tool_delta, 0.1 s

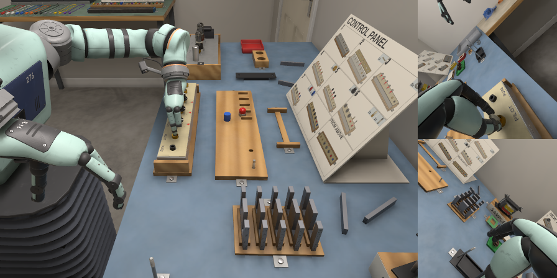R -162 261 245, -1 100 0, 100 1 -1, 81, tips 13 -10 103, 18 89 104, 3 90 105. L -88 393 586, 0 100 -4, -14 4 99, 3, tips 13 -29 105, 13 -51 106, 5 -37 56. Base. Camera 457, -1 59 81, 100 1 0

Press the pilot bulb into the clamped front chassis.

R499500500 L501498492496499500507t500505499i499497500m500500502 B500500500
